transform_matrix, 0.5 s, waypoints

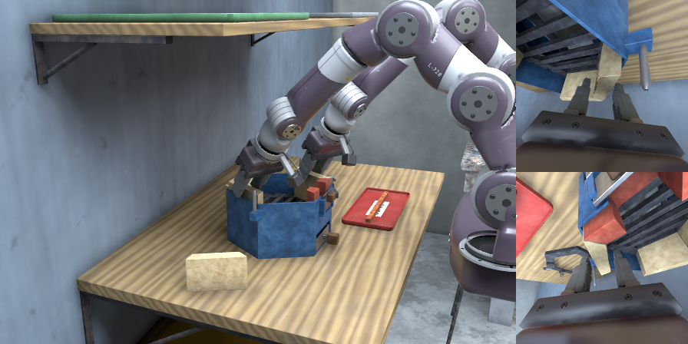R 490 -49 145, 47 -24 -85, 47 88 1, 40. L 578 113 146, 54 -30 -79, 48 88 0, 40. Base. Camera 77 1086 513, 42 -86 -29, -90 -44 -1
right matrix: -0.742 0.474 0.474 0.490 0.407 0.880 -0.243 -0.049 -0.532 0.013 -0.846 0.145; gripper: 0.040
left matrix: -0.695 0.476 0.539 0.578 0.373 0.880 -0.295 0.113 -0.614 -0.004 -0.789 0.146; gripper: 0.040
base: 0.000 0.000 0.000

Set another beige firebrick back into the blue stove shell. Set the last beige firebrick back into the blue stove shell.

right matrix: -0.741 0.474 0.476 0.485 0.408 0.880 -0.243 -0.046 -0.534 0.014 -0.845 0.154
left matrix: -0.695 0.476 0.539 0.574 0.373 0.880 -0.295 0.115 -0.615 -0.004 -0.789 0.153
